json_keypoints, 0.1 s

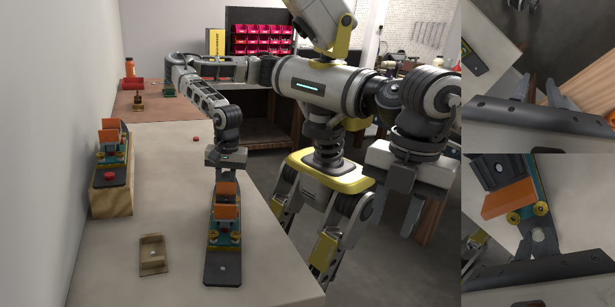R 335 -58 52, 0 0 -100, 72 -69 0, 25. L 334 388 216, -1 0 -100, -21 98 0, 34. Base. Camera 786 555 514, -55 -72 -42, -81 59 3
{"right": {"points": [334.5, -57.8, 171.6, 318.8, -42.4, 51.6, 351.0, -73.2, 51.7]}, "left": {"points": [335.1, 388.3, 335.7, 328.5, 414.6, 215.7, 339.9, 361.6, 215.7]}, "base": [0.0, 0.0, 0.000]}

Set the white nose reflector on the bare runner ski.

{"right": {"points": [326.6, -62.1, 162.5, 319.7, -55.1, 42.5, 334.1, -69.0, 42.5]}}
